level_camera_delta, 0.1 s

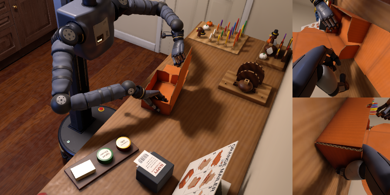R 125 1088 1081, 60 70 -38, 49 6 87, 7, tips 16 44 124, 21 67 124, 4 65 125, -13 65 122, -27 87 110. L 261 1012 1368, 52 82 -25, 46 -3 89, 12, tips 18 -27 106, 18 -66 108, 6 -44 75, -10 -40 66, -21 -39 59. Base. Camera 1118, 4 68 73, 100 -6 0

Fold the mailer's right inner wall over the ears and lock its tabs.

R500509498498500497493t501513495i500500500m500497499r500498499l500502499 L513510539506501518501t500500500i500500500m500500500r500500500l500500500 B500500500
